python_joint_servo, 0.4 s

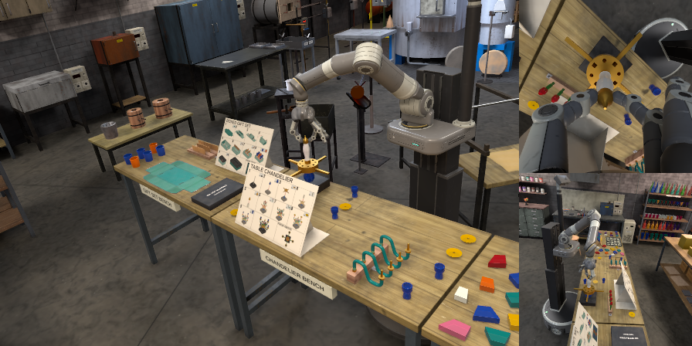R joints -8 46 -72 107 27 77 117, 427 -357 1142, 0 0 -100, -76 65 0, 21, tips 0 -24 175, 30 104 173, 0 20 177, -30 95 176. Torso joints 915. Base. Camera 1508 1206 1958, -40 -79 -46, -85 51 -14
arm.servo_j([-0.146, 0.808, -1.262, 1.875, 0.479, 1.347, 2.034])
arm.gripper.move(0.021)
arm.move_thumb(0.000, -0.024, 0.175)
arm.move_index(0.030, 0.104, 0.173)
arm.move_middle(0.000, 0.020, 0.177)
arm.move_ring(-0.030, 0.095, 0.176)
torso.move(0.915)
base.move(0.000, 0.000, 0.000)

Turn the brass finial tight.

arm.servo_j([-0.156, 0.829, -1.285, 1.876, 0.497, 1.372, 2.111])
arm.gripper.move(0.006)
arm.move_thumb(0.000, 0.000, 0.166)
arm.move_index(0.030, 0.108, 0.170)
arm.move_middle(0.000, -0.015, 0.159)
arm.move_ring(-0.030, 0.094, 0.176)
